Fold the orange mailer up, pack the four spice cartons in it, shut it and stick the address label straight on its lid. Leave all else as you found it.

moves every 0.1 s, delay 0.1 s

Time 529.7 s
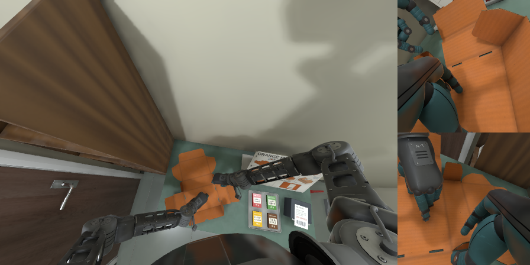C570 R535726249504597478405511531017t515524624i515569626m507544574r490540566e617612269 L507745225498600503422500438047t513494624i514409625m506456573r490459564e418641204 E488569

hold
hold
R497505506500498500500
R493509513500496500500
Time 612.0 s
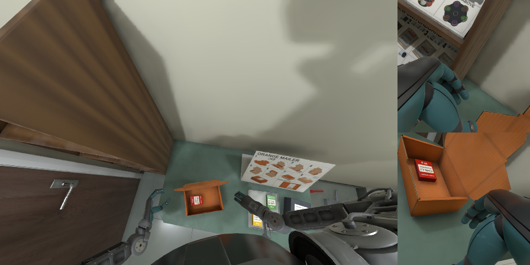C570 R571719220500600500418500557072t515503624i521590626m504591625r488590622e643603233 L458702232572550548556500417036t515479625i521428625m504427625r487427622e385611169 E488569

R538505465499481500500
R537505466500481500500
R537504466500481500500
R533504468499483500500
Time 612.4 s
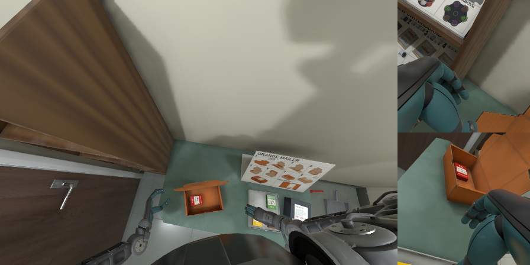C570 R587721206500600501405500531073t515503624i521590626m504591625r488590622e646597232 L458702232572550548556500417036t515479625i521428625m504427625r487427622e385611169 E488569

R528503474499486500500
R519502483500490500500
hold
R501501499
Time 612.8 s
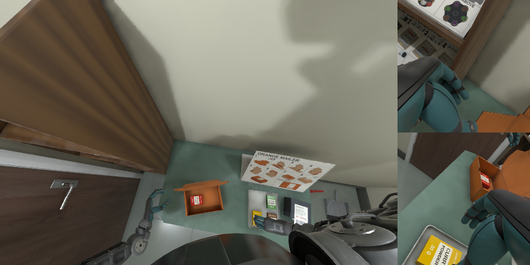C570 R598722196500600500401500513073t515503624i521590626m504591625r488590622e647596231 L458702232572550548556500417036t515479625i521428625m504427625r487427622e385611169 E488569

hold
hold
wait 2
R499499501
hold
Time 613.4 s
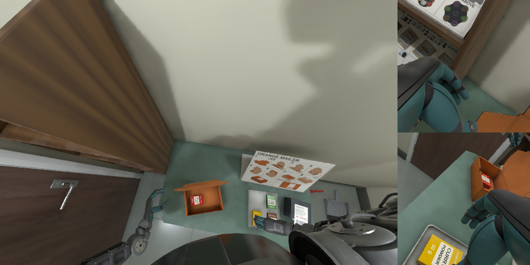C570 R598723196500600500401500513073t515503624i521590626m504591625r488590622e647596231 L458702232572550549556500417036t515479625i521428625m504427625r487427622e385611169 E488569

hold
hold
R500518499e493517502
R500535499
R498543499
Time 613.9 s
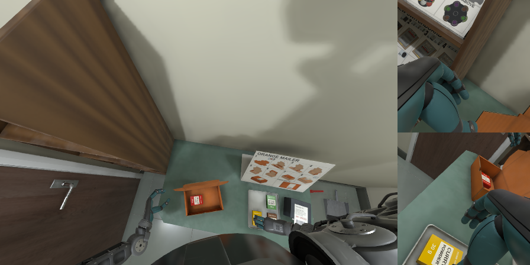C570 R598725196500600500401500513073t515503624i521590626m504591625r488590622e646598231 L458702232572550549556500417036t515479625i521428625m504427625r487427622e385611169 E488569

R500540498
R500530499
R500519500
R501509500500499500500
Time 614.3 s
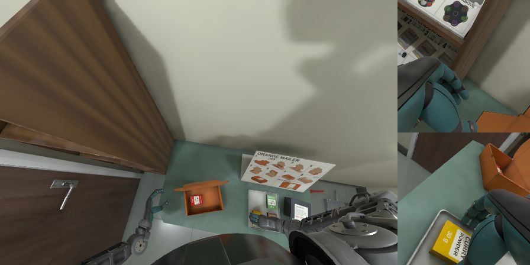C570 R597741196500600500401500513073t515503624i521590625m504591625r488590622e639612230 L458702232572550549556500417036t515479625i521428625m504427625r487427622e385611169 E488569

hold
hold
Rt500506500i500495500m500494500r500495500
Rt500512500i500488500m500488500r500489500
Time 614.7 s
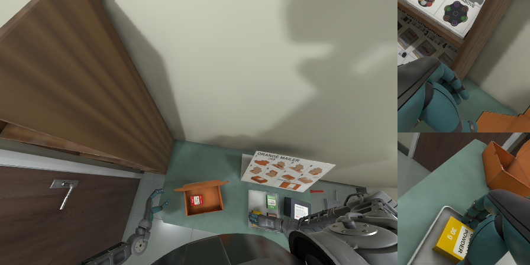C570 R597744196500600500401500512073t515503624i521590626m504591625r488590622e637614229 L458702232572550549556500417036t515479625i521428625m504427625r487427622e385611169 E488569

Rt500512500i500488500m500488500r500489500
Rt500511500i500489500m500489500r500489500
Rt500498500i500499500m501500500r500494500
Rt500506499i500498499m500500499r500499500
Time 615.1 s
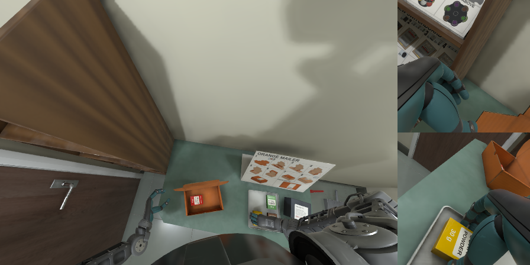C570 R597744196500600500401500512051t516512625i521578626m504579626r488579622e637614229 L458702232572550549556500417036t515479625i521428625m504427625r487427622e385611169 E488569

R500500500t500514498i499495499m500499499r500499499
Rt500519497i499492499m500496499r500498499
R500497500t500517498r500498499
R500481500t500518498i500488499m500493499
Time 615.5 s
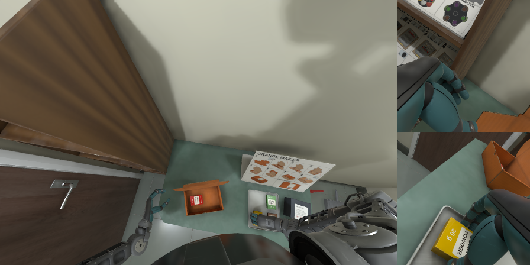C570 R597743196500600500401500512050t516514624i521579625m504579625r487579622e637614229 L458702232572550549556500417036t515479625i521428625m504427625r487427622e385611169 E488569

R500466500
R501473500
R500490500t499518497
R498499500
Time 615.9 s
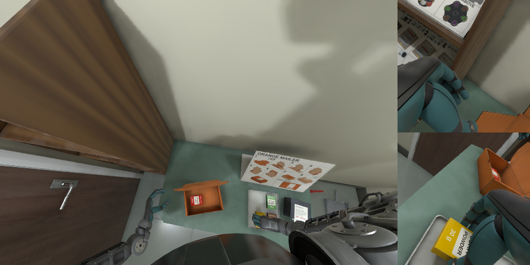C570 R598734196500600500401500512049t516513624i521578626m504578625r487578621e642606230 L458702232572550549556500417036t515479625i521428625m504427625r487427622e385611169 E488569

hold
R500496501
R497478503
R494461507500502500500
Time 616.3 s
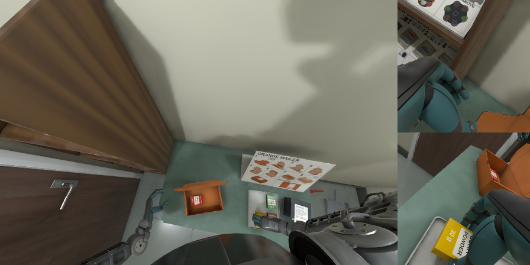C570 R597733196500600500401500512049t515513624i521578626m504578625r487578621e643605230 L458702232572550549556500417036t515479625i521428625m504427625r487427622e385611169 E488569

R489465512500508500500
R482480516500515500500
R476492520500519500500
R475497524500520500500e497507502
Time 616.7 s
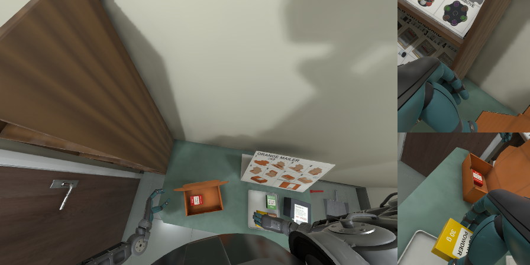C570 R592720201500600500403500524049t515513624i521577626m504578625r487578621e647595231 L458702232572550549556500417036t515479625i521428625m504427625r487427622e385611169 E488569

R474499525500519501500
R473499525500519501500
R473498524500519500500
R473498525501519500500
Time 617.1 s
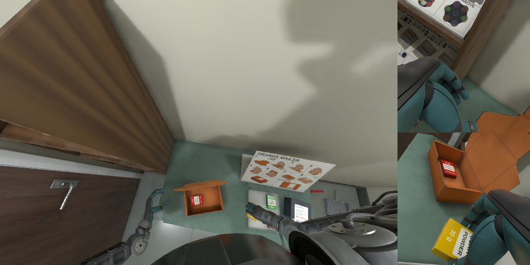C570 R581719211500600499414500551049t515513624i521577626m504578625r487578621e646598232 L458702232572550549556500417036t515479625i521428625m504427625r487427622e385611169 E488569

R473499525501519500500
R473499524500520500500
R472499522500520500500
R470499520500519500500
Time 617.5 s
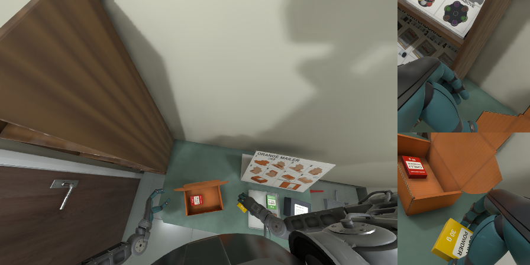C570 R569719221500600500432500573049t515513624i521577626m504578625r487578621e643604231 L458702232572550549556500417036t515479625i521428625m504427625r487427622e385611169 E488569

R463499515500518500500
R455499510500518500500
R448500503500517500500e468542491
R446501498500516499500
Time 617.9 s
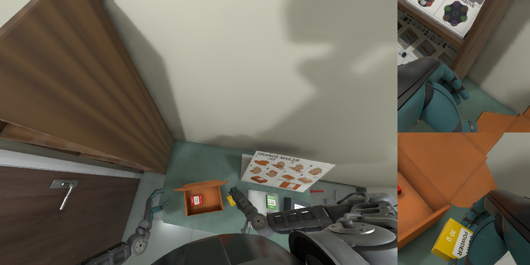C570 R553718228499600500455500589049t515513624i521577626m504578625r487578621e636616228 L458702232572550549556500417036t515479625i521428625m504427625r487427622e385611169 E488569

R444502496501516499500
R446505495500515500500
R456519496500512500500
R469534498500509500500
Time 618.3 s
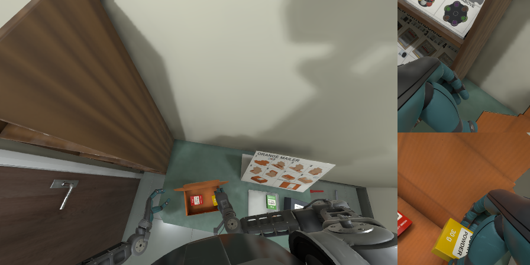C570 R530720226500600500477500597049t515513624i521577626m504578625r487578621e618635221 L458702232572550549556500417036t515479625i521428625m504427625r487427622e385611169 E488569

R483546499500505500500
R494550499e472513498
R500539501e481508502
R501523501
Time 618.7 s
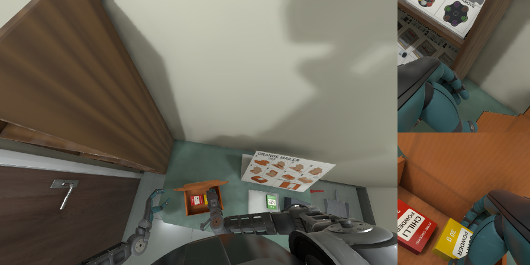C570 R521738226500600500485500599049t515513624i521577626m504578625r487578621e602643217 L458702232572550549556500417036t515479625i521428625m504427625r487427622e385611169 E488569

R501510499
hold
hold
hold
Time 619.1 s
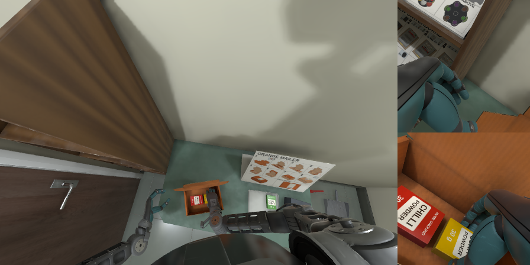C570 R521744226500600500485500599049t515513624i521577626m504578625r487578621e599644217 L458702232572550549556500417036t515479625i521428625m504427625r487427622e385611169 E488569

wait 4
Rt500509499i500495499m500497499r500499500
Rt501500500i500499500m500499500r500499500
Rt500498500i500502500m500502500r500502500
Rt500497500i500504500m500505500r500505500
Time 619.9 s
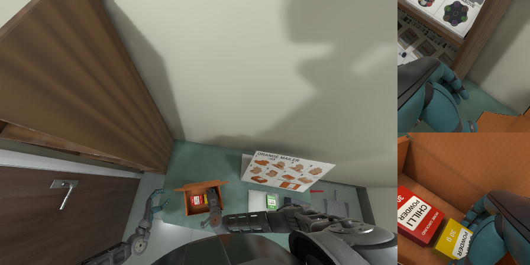C570 R522744226500600500485500599052t515511624i521578626m504578625r487578621e599644217 L458702232572550549556500417036t515479625i521428625m504427625r487427622e385611169 E488569

Rt499491500i500512500m500511500r500511500
hold
Rt500496500i500506500
hold
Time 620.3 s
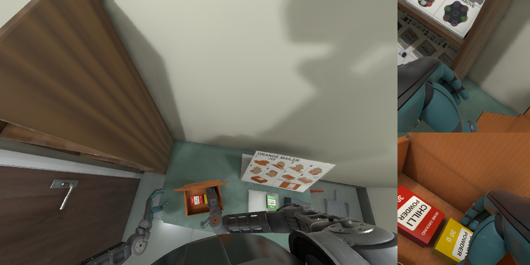C570 R522744226500600500485500599071t515503624i521589626m504589625r487589621e599644217 L458702232572550549556500417036t515479625i521428625m504427625r487427622e385611169 E488569

R500493499i500501500m500502500r500502500
R501480499
R503467499
R506456499
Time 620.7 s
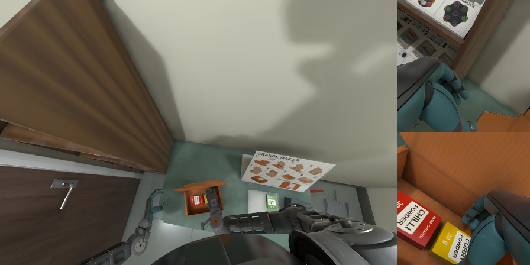C570 R522738225500600500485500599072t515504624i521590626m504591625r487591621e602643217 L458702232572550549556500417036t515479625i521428625m504427625r487427622e385611169 E488569

R512457499500497500500e528486507
R520468500501491500500
R528480503501486500500
R533489503500483500500
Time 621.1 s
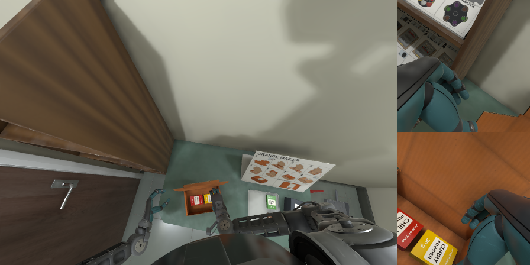C570 R528722225500600500477500597072t515504624i521590626m504591625r487591621e613638220 L458702232572550548556500417036t515479625i521428625m504427625r487427622e385611169 E488569

R536494504500482500500
R537496504500482500500
R537497504500482500500
R538497504500481500500
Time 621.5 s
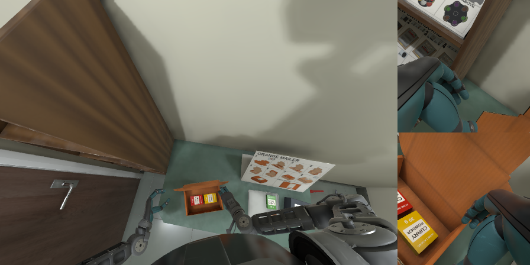C570 R543720227500600500452500588072t515504624i521590626m504591625r487591621e628625227 L458702232572550549556500417036t515479625i521428625m504427625r487427622e385611169 E488569

R538498504500482500500
R538498502500482500500
R541499499500483500500
R548501496500484500500
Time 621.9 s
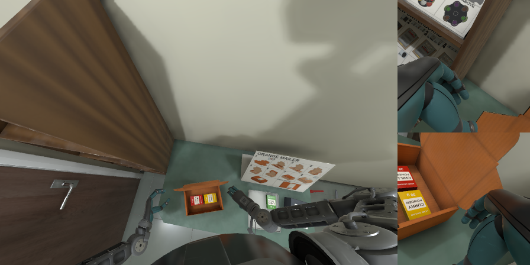C570 R560719228500600500430500572072t515504624i521590626m504591625r487591621e639610233 L458702232572550549556500417036t515479625i521428625m504427625r487427622e385611169 E488569

R552503494500484500500
R552503492500484500500
R551503491499485500500
R551504490499485500500
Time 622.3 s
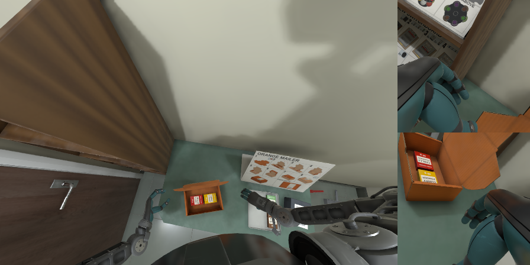C570 R582719226500600500415500553072t515504624i521590626m504591625r487591621e646596234 L458702232572550548556500417036t515479625i521428625m504427625r487427622e385611169 E488569

R552504491500485500500
R552503491500485501500
R551503491500485501500
R551504491500485500500
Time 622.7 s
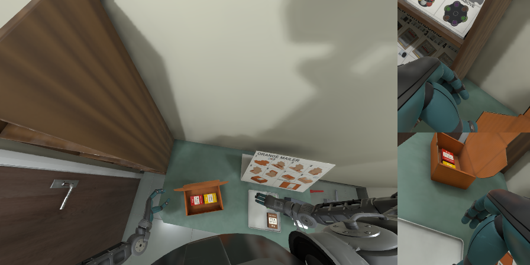C570 R604721222500600500406500533072t515504624i521590626m504591625r487591621e648588235 L458702232572550548556500417036t515479625i521428625m504427625r487427622e385611169 E488569

R546504491500486500500
R539502493500488500500
R526501496499492500500
R511501498
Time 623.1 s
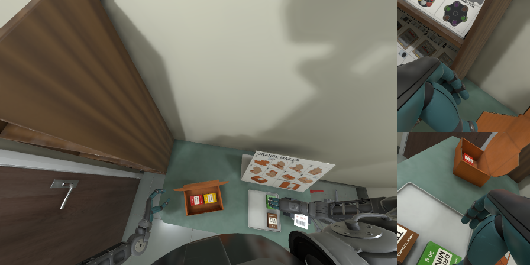C570 R623722219500600500401500515072t515504624i521590626m504591625r487591621e649587235 L458702232572550548556500417036t515479625i521428625m504427625r487427622e385611169 E488569

hold
hold
hold
R500517501e494518505
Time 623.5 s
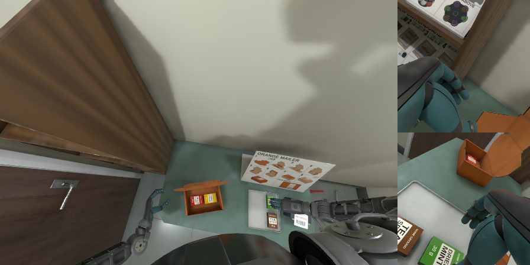C570 R624722219500600500401500514072t515504624i521590626m504591625r487591621e649587235 L458702232572550549556500417036t515479625i521428625m504427625r487427622e385611169 E488569

R500535501500499500500e488536504
R498544502
R500541499
R500530500
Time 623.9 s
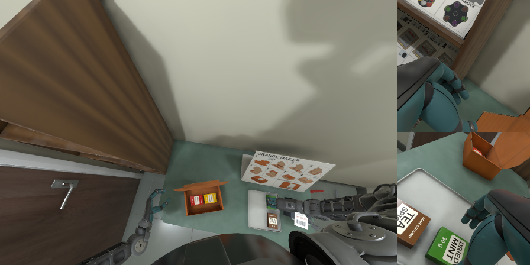C570 R624736219499600500401499513072t515504624i521591626m504591625r487591621e644599236 L458702232572550549556500417036t515479625i521428625m504427625r487427622e385611169 E488569

R499518500
R501509500
hold
Rt500512500i500490500m500488500r500488500
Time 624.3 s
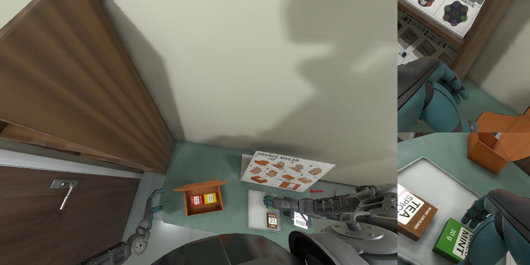C570 R624743219500600499401500513071t515504624i521591626m504591625r487591621e640608235 L458702232572550549556500417036t515479625i521428625m504427625r487427622e385611169 E488569

R500503500t500513500
Ri500490499m500488500r500488500
Rt500512500i500491500m500503500r500495500
Ri500495500r500495500
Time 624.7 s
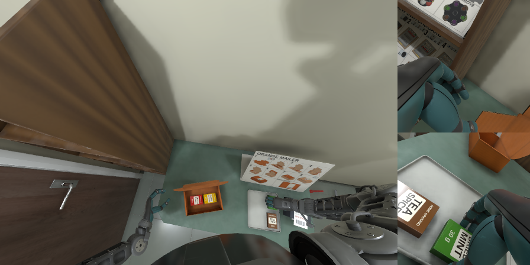C570 R625743219502600499401502513054t515509624i521579625m504578625r487578622e640607235 L458702232572550549556500417036t515479625i521428625m504427625r487427622e385611169 E488569

Rt500507500i500501500m500502500r500496500
Rt501507500i500498500m500494500
Rt501514499i500493499m501491499r500499500
Rt501519498i500491498m501492499r501497499
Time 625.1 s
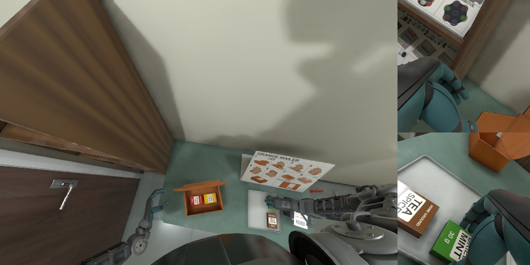C570 R625743219502600499401502513054t515509624i521577626m504579625r487575622e640607235 L458702232572550549556500417036t515479625i521428625m504427625r487427622e385611169 E488569

Rm500496499
R495493501t501521498i500491499m500496500
R496474501r500498500
R500468500t501519498m500495499
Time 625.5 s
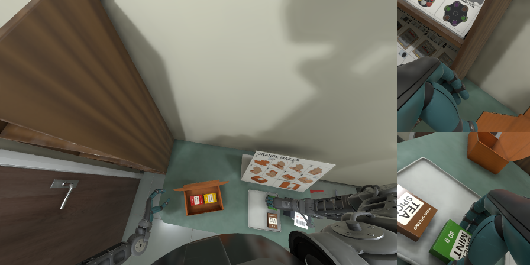C570 R624741219500600499401501513050t515511624i521576625m504576625r488575621e641606235 L457702232572550549556500417036t515479625i521428625m504427625r487427622e385611169 E488569

R502481500
R498496500i499489498
hold
hold
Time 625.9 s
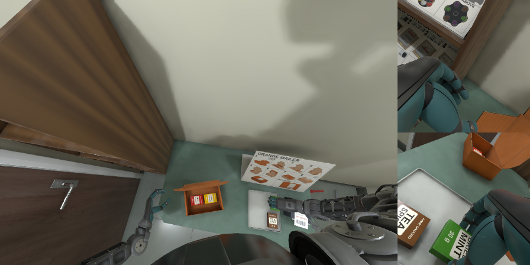C570 R624734219500600500401500513049t515511625i521576625m504576625r488575622e645598235 L458702232572550549556500417036t515479625i521428625m504427625r487427622e385611169 E488569

hold
R496478501
R491459502500501500500
R483463504500507500500
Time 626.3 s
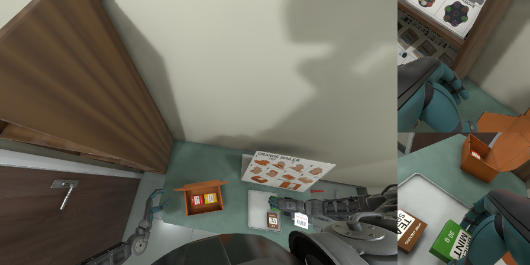C570 R623728219500600500401500513049t515511625i521576625m504576625r487575622e646595236 L458702232572550549556500417036t515479625i521428625m504427625r487427622e385611169 E488569

R470480505500514500500
R459491506500518500500
R457496507501519500500
R456499508501519500500t499518498
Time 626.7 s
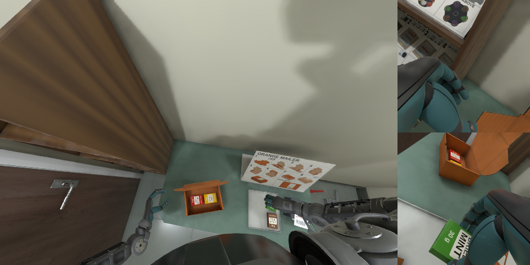C570 R609719221500600500406500533049t515511625i521576625m504576625r487575622e649585235 L458702232572550549556500417036t515479625i521428625m504427625r487427622e385611169 E488569

R455499508500519500500
R455499508500518500500
R455499507500518500500e494520501
R455499507500519500500
